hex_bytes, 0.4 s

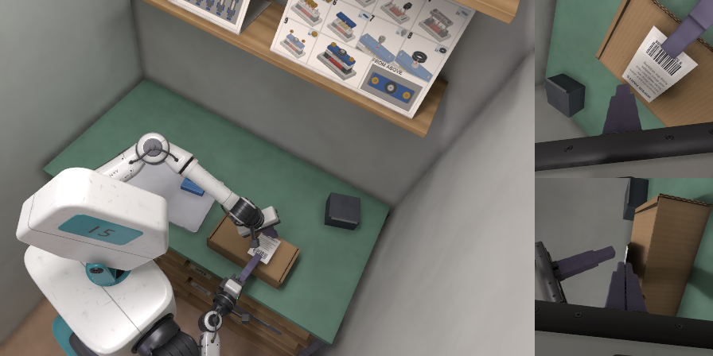R 138 1257 490, 54 11 84, -6 99 -9, 0. L 192 1232 572, 48 87 14, -83 50 -23, 0. Base. Camera 2179, 12 83 54, 99 -14 0

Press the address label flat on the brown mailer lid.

7FD8717F2800800800FFB7C48B090F7FF80780CFF2800800800
